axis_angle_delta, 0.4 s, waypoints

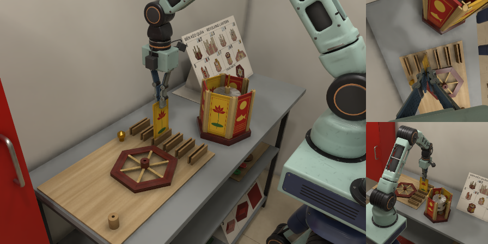R 551 61 982, -1 0 -100, -100 -4 1, 4. Base. Camera -48 745 1501, 50 -67 -55, -79 -61 4

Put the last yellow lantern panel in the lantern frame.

position: -1.1 -1.7 13.9; rotation: 0.12 -0.14 0.98 2.6; gripper: 0.0
base: 0.0 0.0 0.0
